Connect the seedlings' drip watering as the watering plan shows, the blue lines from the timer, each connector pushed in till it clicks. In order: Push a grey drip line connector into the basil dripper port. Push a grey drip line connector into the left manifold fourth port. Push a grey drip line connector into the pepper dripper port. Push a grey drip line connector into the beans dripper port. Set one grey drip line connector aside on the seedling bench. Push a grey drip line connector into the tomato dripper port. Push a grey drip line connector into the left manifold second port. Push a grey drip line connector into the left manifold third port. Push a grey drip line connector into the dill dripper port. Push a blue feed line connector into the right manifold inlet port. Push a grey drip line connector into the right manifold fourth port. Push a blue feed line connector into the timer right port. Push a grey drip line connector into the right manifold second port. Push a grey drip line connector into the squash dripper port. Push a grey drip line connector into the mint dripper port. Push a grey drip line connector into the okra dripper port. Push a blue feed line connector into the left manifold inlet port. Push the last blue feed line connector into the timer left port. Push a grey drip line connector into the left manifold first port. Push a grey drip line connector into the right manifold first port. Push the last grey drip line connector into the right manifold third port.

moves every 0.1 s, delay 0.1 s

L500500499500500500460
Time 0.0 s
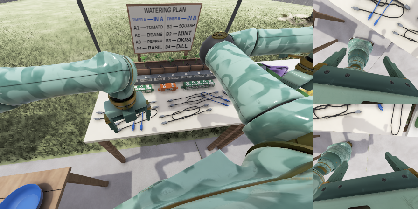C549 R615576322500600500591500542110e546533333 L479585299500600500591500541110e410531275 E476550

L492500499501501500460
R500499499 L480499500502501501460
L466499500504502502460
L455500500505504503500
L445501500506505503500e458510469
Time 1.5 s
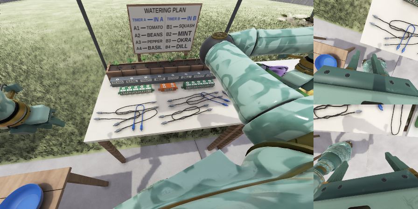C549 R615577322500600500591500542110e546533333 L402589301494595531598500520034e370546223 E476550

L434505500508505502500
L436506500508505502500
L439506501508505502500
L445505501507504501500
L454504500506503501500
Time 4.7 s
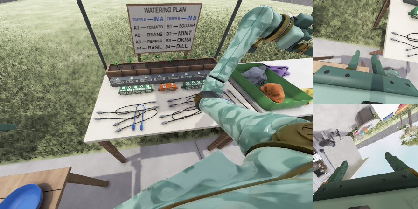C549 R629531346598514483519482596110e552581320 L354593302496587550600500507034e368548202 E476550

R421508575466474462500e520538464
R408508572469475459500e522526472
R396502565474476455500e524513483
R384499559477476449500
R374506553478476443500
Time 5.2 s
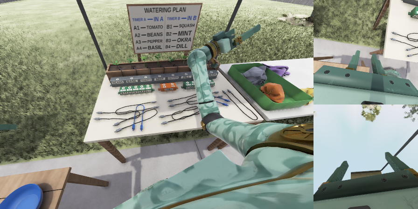C549 R586532383580451535484538591110e562596306 L354593302496587550600500507034e368548202 E476550

R376518543480477442500
R392526532482479446500e523493502
R412528524484482451500e521492503
R432526518486484456500e520489506
R447523514488486459500e521486507
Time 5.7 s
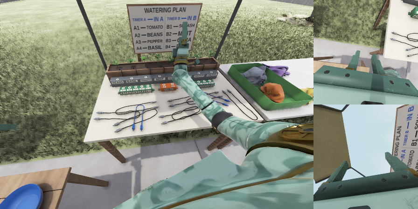C549 R528541404496431573509572569110e572594307 L354593302496587550600500507034e368548202 E476550

R458523509490487462500e520485508
R465526504491487463500
R471530499491486464500
R477533495491486465500e517484506
R485536491492486466500e516485505
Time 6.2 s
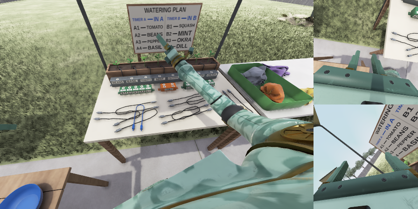C549 R506555407442467574541566563110e581587310 L354593302496587550600500507034e368548202 E476550

R493536488493486467500e516484505
R500535485493487468500e517484504
R508533484493488470500e516483504
R516530484492490472500e516483503
R523527485492492473500e516483502
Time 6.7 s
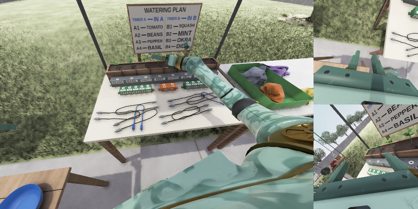C549 R503574401420516558559545568110e589580312 L354593302496587550600500507034e368548202 E476550

R528524486492494474500e515483502
R532521487493495475500e514484501
R534518488493496477500e513485500
R535516489494498478500e512486500
R535512490494499480500e511487500
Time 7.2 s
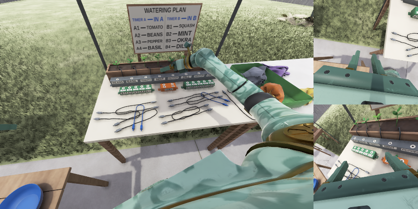C549 R517587394431557545567525570110e597572312 L354593302496587550600500507034e368548202 E476550

R534509491495499482500e510488500
R532506492496499483500e508489500
R530504493496500485500e507490499
R527503494497500487500e506491499
R522502495497500489500e505493499
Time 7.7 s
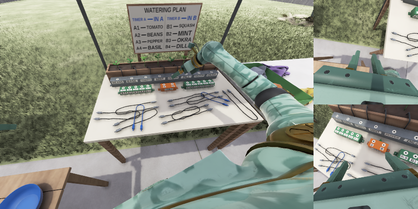C549 R534592389453579538571508570110e602566311 L354593302496587550600500507034e368548202 E476550

R518501496498500491500e504495499
R513499497499501494500e503497499
R509499498499501496500
hold
R502500499
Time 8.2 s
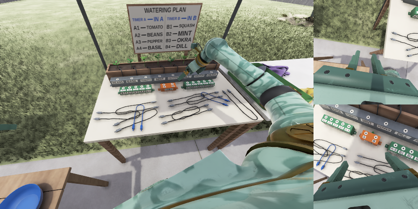C549 R543593387465586536572500570110e604563311 L354593302496587550600500507034e368548202 E476550

hold
hold
R500499500
R500502500 L500502500
R500510500e504502502 L500510500e500515501
R500519500e506506503 L500519500e499527501
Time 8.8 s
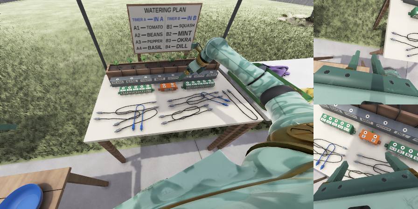C549 R543593387465587536572500570110e604563311 L354593302496587550600500507034e368548202 E476550

R500522501e507510503 L500523500e499532501
R500518500e506510502 L500517500e499526501
R500510498e505505501 L501510499e500519500
Re503499500 Le500509500
R501498499
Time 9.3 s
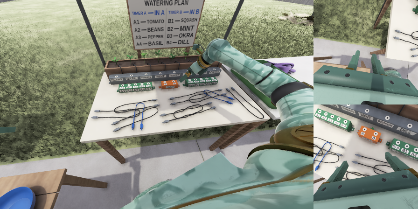C549 R544593384465587536572500570110e609558308 L356593298496587550600500507034e369552199 E476550

hold
hold
L500500500
R500500500 B501499499
B503497497
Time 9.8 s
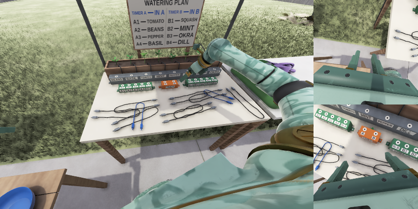C549 R545593384465587536572500570110e609557308 L356593298496587550600500507034e369553199 E476550

B506493494
B510488491
B513484488
B517480485
B520477482
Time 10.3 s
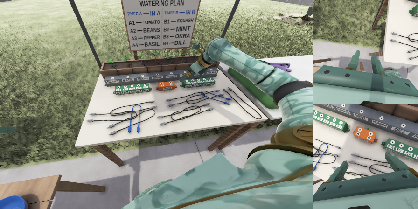C549 R545593384465587536572500570110e609557309 L356593299496587550600500507034e370553200 E476550

B522474480
B524471478
B526469476
B527467475
B528466474
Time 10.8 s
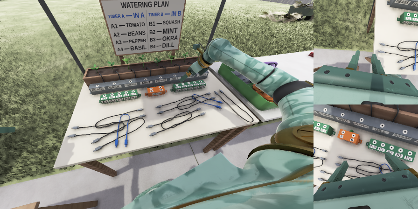C549 R545593384465587536572500570110e609557309 L355593299496587550600500507034e370553200 E476550

B528466474
B528466474
B527467474
B526468475
B525470477
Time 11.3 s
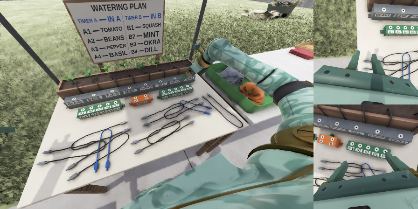C549 R545593384465587536572500570110e609557308 L355593298496587550600500507034e369553199 E476550

B523472479
B521475481
B518479483
B515482486
B512486489
